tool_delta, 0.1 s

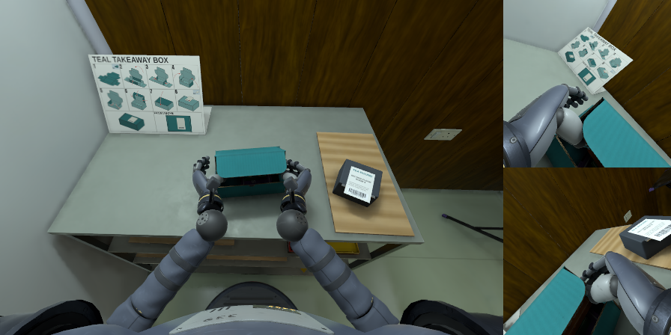R 106 521 386, -41 34 84, 90 0 44, 0, tips 17 39 123, 23 54 126, 4 52 125, -12 49 120, -28 51 110. L -104 522 387, 41 34 84, 90 0 -44, 78, tips 15 0 124, 20 -94 125, 4 -93 125, -12 -91 122, -27 -93 108. Base. Head 0 54. Camera 1437, 0 81 59, 100 0 0

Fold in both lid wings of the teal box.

R499500500500500500501t500523489i498488495m500495498r500501500l501499500 L500500500500500500501t500501500i500500500m500499500r500497500l500498499 B500500500
